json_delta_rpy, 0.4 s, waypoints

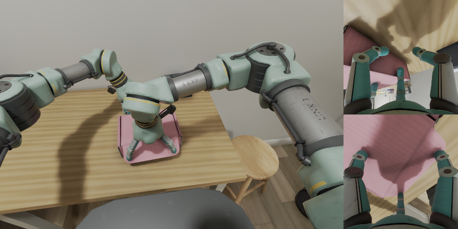R 438 16 869, 20 1 -98, -98 -6 -20, 142, tips 0 -82 147, 72 41 146, -72 41 146. L 620 39 851, -4 -41 -91, 100 -2 -4, 59, tips 0 37 147, 33 -19 146, -32 -19 147. Base. Head -8 46. Camera 105 -11 1345, 68 -10 -72, -14 -99 0

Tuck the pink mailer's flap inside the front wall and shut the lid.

{"right": {"position": {"x": 8.5, "y": -0.1, "z": -14.6}, "rotation": {"roll": 0.6, "pitch": -8.8, "yaw": 0.0}, "grip": 0.96, "thumb": {"thumb_x": 0.0, "thumb_y": 0.5, "thumb_z": -0.1}, "index": {"index_x": -1.4, "index_y": -0.5, "index_z": 0.3}, "middle": {"middle_x": 1.7, "middle_y": -1.2, "middle_z": 0.8}}, "left": {"position": {"x": 0.7, "y": 0.1, "z": -0.6}, "thumb": {"thumb_x": 0.0, "thumb_y": 0.0, "thumb_z": -0.1}, "index": {"index_x": -0.6, "index_y": 0.0, "index_z": -0.1}, "middle": {"middle_x": 0.1, "middle_y": 0.2, "middle_z": -0.1}}, "base": {"forward": 0.1, "left": 0.2, "turn_left": 0.0}}
